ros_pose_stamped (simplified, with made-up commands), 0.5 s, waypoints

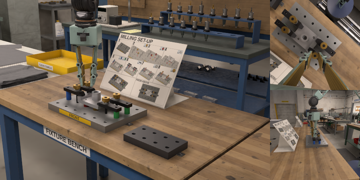R 871 120 966, 0 0 -100, -53 85 0, 29. Camera -124 -1056 1436, 70 63 -32, 67 -74 1
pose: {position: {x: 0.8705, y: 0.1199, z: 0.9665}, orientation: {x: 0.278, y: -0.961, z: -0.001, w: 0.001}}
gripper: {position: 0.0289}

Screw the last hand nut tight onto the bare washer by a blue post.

pose: {position: {x: 0.8705, y: 0.1199, z: 0.9685}, orientation: {x: 0.274, y: -0.962, z: -0.001, w: 0.001}}
gripper: {position: 0.0439}
